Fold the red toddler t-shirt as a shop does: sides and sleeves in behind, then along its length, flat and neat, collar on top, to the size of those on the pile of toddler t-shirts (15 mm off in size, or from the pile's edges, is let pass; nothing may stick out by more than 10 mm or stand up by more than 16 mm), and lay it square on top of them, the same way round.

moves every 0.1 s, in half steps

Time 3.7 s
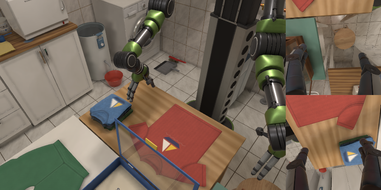C545 R490681439500600500421500439126t500425646i512574647m488574647e519599499 L605682340500600500579500561126t500575645i512426647m488426647e608607413

R500498504t500501500i500499500m500499500 L500498504t500499500i500501500m500501500
R500502504500494500500t500503501i500498501m500498501 L495498507500506500500
R500510504500486500500t500501500i500499500m500499500 L485496513500514500500
R500514504498478500500t500502501i500499501m500499501 L478496520498522500500t500497501i500502501m500502501
R501512506498474500500t500507503i500495502m500495502 L474496523498526500500t500493503i500506502m500506502
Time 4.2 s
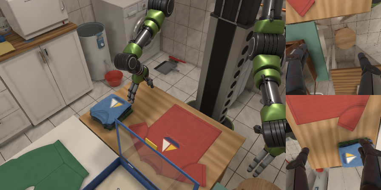C545 R490683439500600500426500432126t500428646i512572647m488572647e518597497 L602682342500600500585500553126t500573646i512428647m488428647e608609415

R501510506500472500500t500503501i500498501m500498501 L472498525500528500500t500496501i500503501m500503501
R499506506500470500500t500512503i500491502m500491502 L470498523500530500500t500489503i500508502m500508502
R498504504500470500500t500498499i500502499m500502499 L468498523500530500500t500502499i500499499m500499499
R501504506500470500500t500507501i500494501m500494501 L468498523500530500500t500491502i500508502m500508502
R501504506500468500500t500495497i500502498m500502498 L466498527500532500500t500503497i500499498m500499498
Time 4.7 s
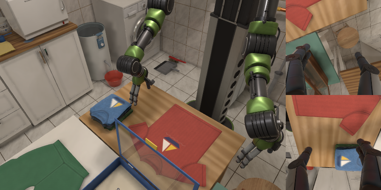C545 R490685439500600500444500417113t500436649i512566649m488566649e518593494 L595681347500600500595500533112t500564648i512435649m488435649e605613422

R501502506500468502500t500498497i500500498m500500498 L466498527500532500500t500497500i500503500m500503500
R501502506500466502500t500497497i500501498m500501498 L466498527500534500500t500488501i500509501m500509501
R501500506500466500500t500502500i500499500m500499500 L466496527500534500500t500499500i500500499m500500499
R499500506500464500500t500513503i500490502m500490502 L464498527500536500500t500492501i500506501m500506501
R499498508500464500500t500504501i500498500m500498500 L462496528500536500500t500507497i500497498m500497498
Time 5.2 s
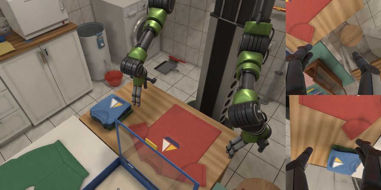C545 R489686439500600500468500405105t500439648i512562648m488562648e519591491 L588681352500600501600500506101t500558648i512440649m488440649e604617430

R501498508500464500500t500510501i500493501m500493501 L463498530498536500500t500501499i500501500m500501500
R501498508500464500500t500497497i500501498m500501498 L461496530498538500500t500489501i500509501m500509501
R501498506500462500500t500499499i500500499m500500499 L461498532500538500500t500501499i500499499m500499499
R499496506500462502500t500508500i500493500m500493500 L461496530500538500500t500492500i500506500m500506500
R499494506498460502500t500500499i500498499m500498499 L461496530500538502500t500506497i500497498m500497498
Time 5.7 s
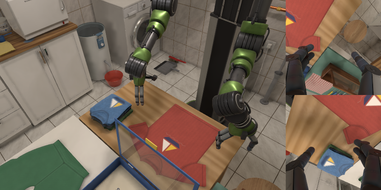C545 R489686439500600500496500400095t500445647i512557648m488557648e522595493 L579681358500600500597500477094t500555647i512444648m488444648e603620437

R501496508500460500500t500505500i500496500m500496500 L459496530500540502500t500496500i500503500m500503500
R501494506500460500500t500512500i500491501m500491501 L459496532500540500500t500487500i500510500m500510500
R499494506500460500500t500499500i500500499m500500499 L457494532500540500500t500498500i500501500m500501500
R499494506498460502500t500498499i500500499m500500499 L459494532500540500500t500493499i500506500m500506500
R499494506500458500500i500501499m500501499 L459494532500542500500t500507499i500497499m500497499
